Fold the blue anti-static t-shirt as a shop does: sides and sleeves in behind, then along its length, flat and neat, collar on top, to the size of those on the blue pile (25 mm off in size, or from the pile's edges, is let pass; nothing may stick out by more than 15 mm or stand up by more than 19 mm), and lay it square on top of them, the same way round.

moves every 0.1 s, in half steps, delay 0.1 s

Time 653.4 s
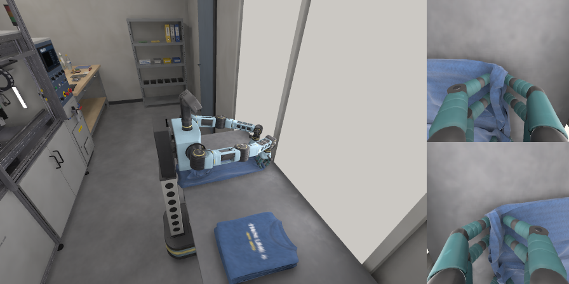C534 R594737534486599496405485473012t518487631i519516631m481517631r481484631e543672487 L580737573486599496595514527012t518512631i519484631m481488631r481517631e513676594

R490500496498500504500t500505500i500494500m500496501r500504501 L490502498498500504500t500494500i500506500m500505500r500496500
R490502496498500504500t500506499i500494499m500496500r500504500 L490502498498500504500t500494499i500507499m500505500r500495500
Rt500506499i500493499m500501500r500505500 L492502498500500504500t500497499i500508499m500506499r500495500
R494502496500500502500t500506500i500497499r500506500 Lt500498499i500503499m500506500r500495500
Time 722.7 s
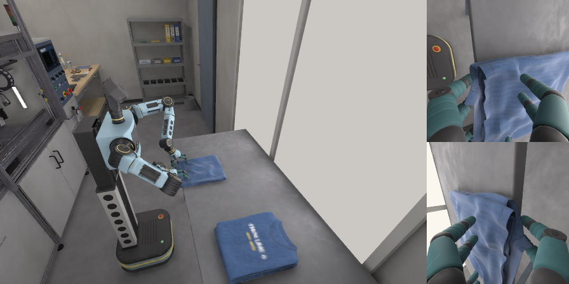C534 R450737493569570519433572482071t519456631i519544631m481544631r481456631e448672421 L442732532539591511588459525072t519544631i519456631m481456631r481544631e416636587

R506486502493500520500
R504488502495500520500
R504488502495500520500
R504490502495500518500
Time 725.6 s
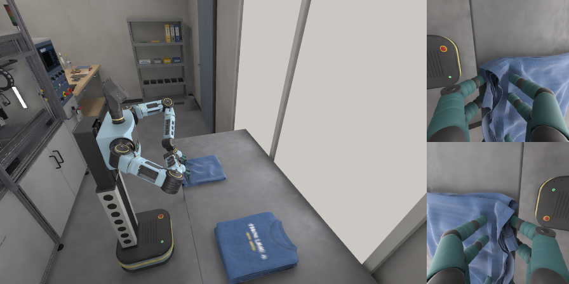C534 R453734494533594510409534475034t519474631i519525631m481525631r481475631e452663417 L442734532533594509591466526035t519526631i519475631m481475631r481525631e414639589

R498504500498500506500 L500504500500500504500
R500502500 L500504500500500504500
hold
L498500500
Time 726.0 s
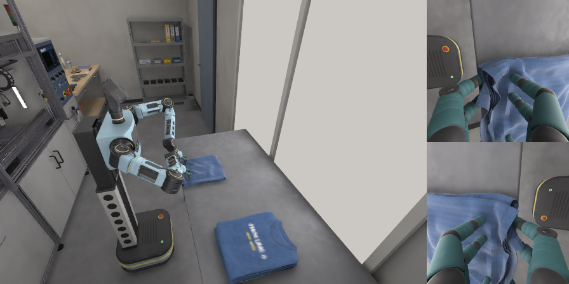C534 R453735494530595509408531475037t519473631i519527631m481527631r481473631e452663417 L442735532530595508591469526038t518527631i519473631m481473631r481527631e414639589

hold
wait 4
R498500500t500505500i500496500m500494499r500506499 Lt500496500i500505500m500506500r500494500
hold
Rt500505500i500496500m500495500r500506500 L498500500t500496501i500505500m500506500r500494500
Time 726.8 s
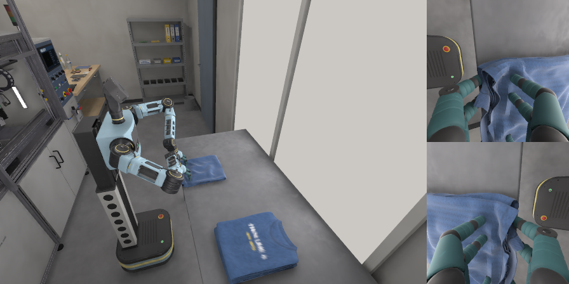C534 R453735494530595509408531475036t519474631i519526631m481526631r481474631e452663417 L442735532530595508591469526036t518526631i519474631m481474631r481526631e414639589

R498500500t500505500i500496500m500495500r500505500 Lt500496501i500505500m500506500r500494500
Rt500505500i500496500m500496500r500505500 Lt500495500i500505500m500506500r500494500
Rt500505500i500496500m500495500r500505500 Lt500494500i500505500m500506500r500494500
Rt500505500i500496500m500495500r500505500 Lt500494500i500506500m500506500r500494500
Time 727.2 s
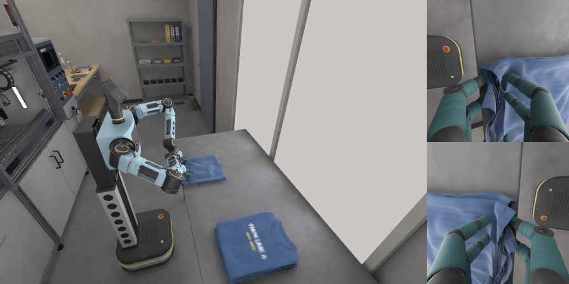C534 R453735494530595509408531475024t519481631i519521631m481520631r481480631e452663417 L442735532530595508591469526025t518521632i519480631m481481631r481518632e414639589

Rt500505500i500496500m500495500r500505500 Lt500494500i500506500m500506500r500494500
Rt500505500i500496500m500495500r500505500 Lt500494500i500506500m500506500r500494500
Rt500505500i500496500m500495500r500506500 Lt500494500i500506500m500506500r500494500
Rt500505500i500495500m500495500r500506500 Lt500494499i500506499m500507499r500493499
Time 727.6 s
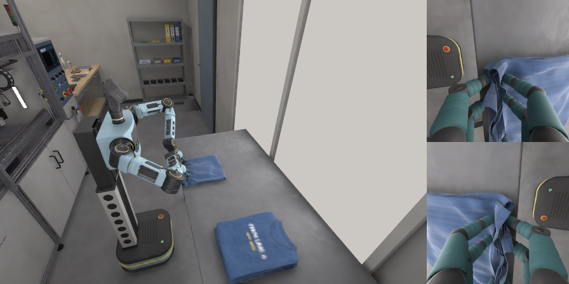C534 R453735494530595509408531475015t519486631i519518631m481516631r481484632e452663417 L442735532530595508591469526012t518514632i519486632m481487632r481513632e414639589

Rt500506500i500495500m500494500r500507499 Lt500493499i500507499m500507499r500492499
Rt500506499i500500499m500493499r500508499 Lt500493499i500507499m500508499r500491499
Rt500507499i500501500m500492499r500508499 Lt500496499i500504499m500505498r500494498
Rt500507499m500496499r500503499 Lt500490495i500514494m500515493r500484492
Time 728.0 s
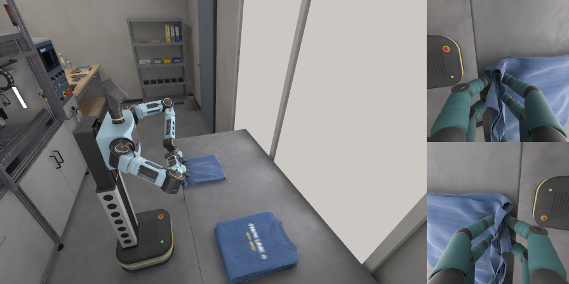C534 R453735494530595509408531475009t519491632i519516632m481514632r481487632e452663417 L442735532530595508591469526007t518510632i519487632m481489633r481511633e414639589

Rt500507499 Lt500484492i500523489m500524488r500475487
Rt500505498i500492498m500489496r500511496 Lt500481491i500527486m500528485r500472484
Rt500510494i500483493m500480491r500520491 Lt500482491
Rt500515491i500475489m500473486r500527486
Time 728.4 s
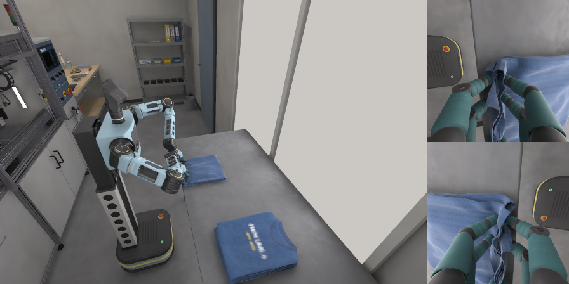C534 R453735494530595509408531475007t519494632i519518632m481513633r481489632e452663417 L442735532530595508591469526004t518509632i519489632m481491632r481510633e414639589

Rt500516491i500476489m500472486r500527486
Rm500473486
R500504500 L498504500
hold
L498506500
R498504500
R498506500
L498506500
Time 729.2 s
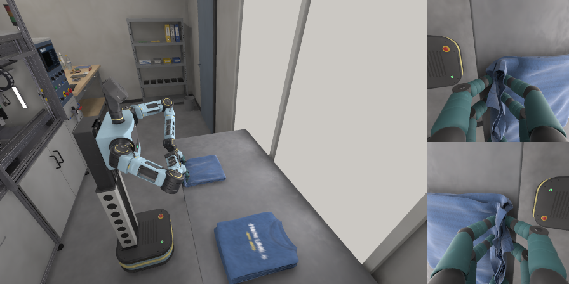C534 R453735494530595509409532475004t519494631i519515630m481511632r481491632e452663417 L442735532530595508591469526004t518510632i519489632m481491632r481510633e414639589

R498506498
R498506498 L498506500
L498508500
R498506500
hold
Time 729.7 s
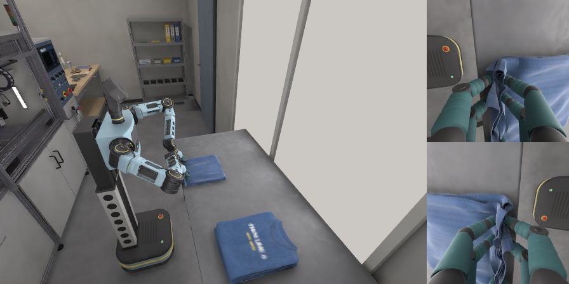C534 R453736494531595509409532475004t519494631i519515630m481511632r481491632e452663417 L442736532530595508591469526004t518510632i519489632m481491632r481510633e414640589

L498506502500500502500
hold
hold
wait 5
R498496498 L498496500500500500500
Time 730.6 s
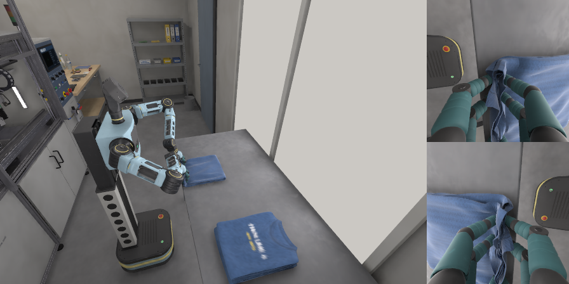C534 R453736494531595509409532475004t519494631i519515630m481511632r481491632e452663417 L442736532530595508591469526004t519510632i519489632m481491632r481510633e414640589

R498486498 L498486502
R500478498 L498478502
R500470500500500498500 L498470502500500498500
R498464500 L500464500
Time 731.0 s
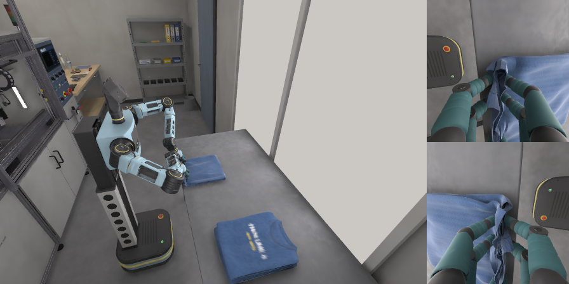C534 R454733494530595509408531475003t519494631i519514630m481511632r481491632e452662417 L442733533530595508592469526004t519509632i519490632m481491632r481510633e414639590

R498460500 L500462500502500496500
R500460500500500498500 L500460500e496470502
R502458500502500496500 L502458502
R502456500 L502454502
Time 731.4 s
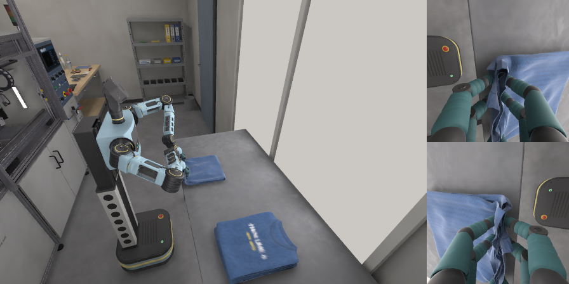C534 R454726494532594509409533475003t519494631i519514630m481511632r481491632e453660416 L443726533532594508591467525003t519509632i519490632m481491632r481510633e412635591

R502454500500500498500 L504454502
R504450500 L504452502
R506450502 L508450504
R510448504498500502500 L510448504
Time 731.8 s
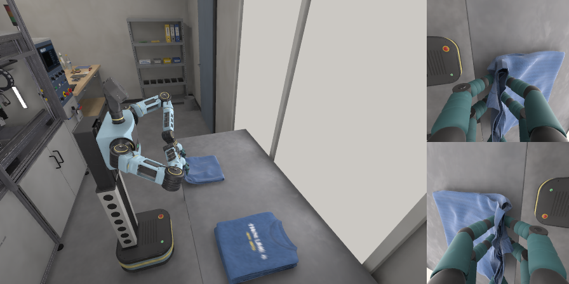C534 R455718494533594509409534475003t519494631i519514630m481511632r481491632e453656415 L444718533532594509591467525003t519509632i519490632m481491632r481510633e411629593

R512448503 L512448503
R514446503 L514446503500500502500
R514446503500500502500 L514446505e484468505
R516444505500500502500e506466500 L516444505500500502500
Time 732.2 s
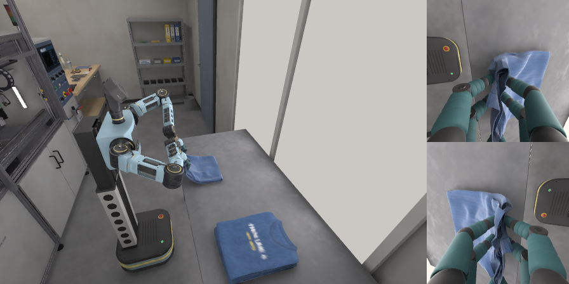C534 R457709495531595509409533475003t519494631i519514630m481511632r481491632e454652415 L446709534531595508591468525003t519509632i519490632m481491632r481510633e408625595

R516444505e506466500 L516444503500500502500
R516442505500500502500 L516442503
R514440505498500502500 L514442505498500502500
R514440503498500504500 L514440505498500504500
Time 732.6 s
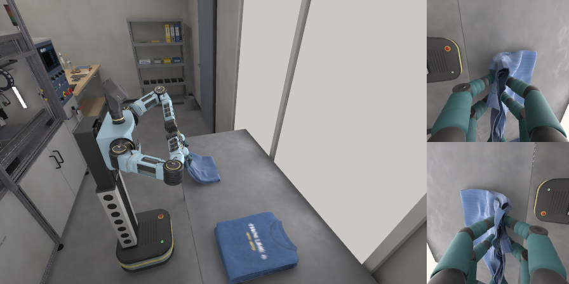C534 R460699495530595509408531475003t519494631i519514630m481511632r481491632e455646415 L449699535530595508591469525003t519509632i519490632m481491632r481510633e405620595

R512440503498500504500 L512440503498500506500
R512440503498500506500 L512440503498500506500
R512440503498500506500 L512440503498500506500
R512438503498500508500 L512440503498500508500
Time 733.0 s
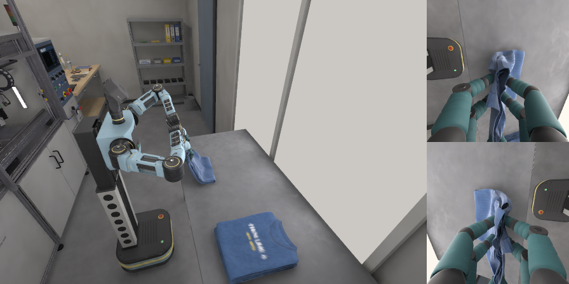C534 R463689496527596508408528474003t519494631i519514630m481511632r481491632e456642416 L452689535527596507593472526003t519509632i519490632m481491632r481510633e402616596

R512440503496500508500 L512440503498500508500
R512440503496500508500 L512440503498500508500e496478492
R510442504498500506500 L510440502498500506500
R510442502498500506500 L510442502498500506500
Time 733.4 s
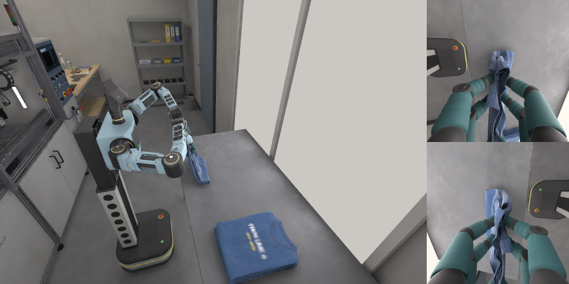C534 R465678497522597506406523474003t519495631i519514630m481511632r481491632e456638418 L454678536522597506594477526003t519509632i519490632m481491632r481510633e401613596

R508442502498500506500 L508442502498500506500
R508442502498500506500 L508444504498500508500
R508444502498500506500 L508446504498500508500
R508446502498500506500e499466514 L508446504498500508500
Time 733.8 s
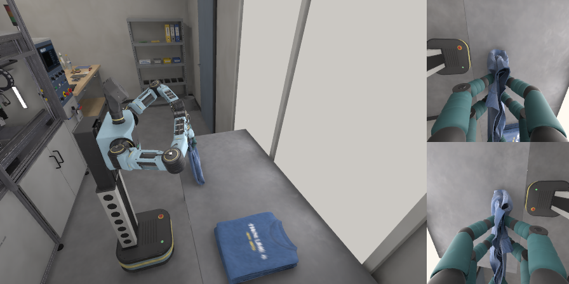C534 R467668497518598505405519474003t519495631i519514630m481511632r481491632e456633420 L456668537518598504595481526003t519509632i519490632m481491632r481510633e400610595

R506448502496500508500e495452512 L506446502498500508500
R504448502496500508500e495454512 L506448502498500508500
R504450502498500508500e493456510 L504450502498500508500
R504452500498500508500e493460510 L504452502498500508500
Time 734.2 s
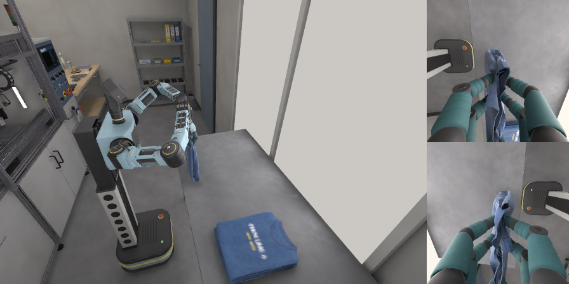C534 R468659498513599504405514473003t519495631i519514630m481511632r481491632e456626422 L457659537513599503596487526003t519509632i519490632m481490632r481510633e400608593

R504454500498500508500e493464512 L504454500498498508500
R504456500498500508500e493466514 L504458500498500506500
R504458500498500506500e491462512 L504460500498500506500
R502462500498500506500e489462511 L502462502498500506500
